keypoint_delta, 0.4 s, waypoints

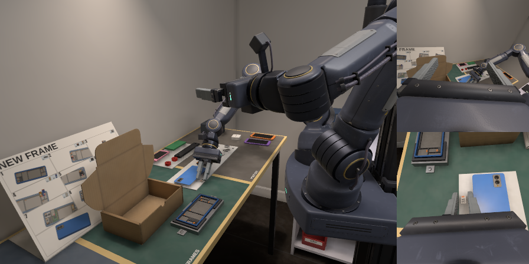R -8 524 978, -28 73 -62, -91 1 42, 21. L 52 101 610, -49 7 87, 87 -10 49, 110. Camera 549, -1 32 95, 100 4 0

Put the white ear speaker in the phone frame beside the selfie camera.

R500500500489501505511500495 L500500500500500500500500500
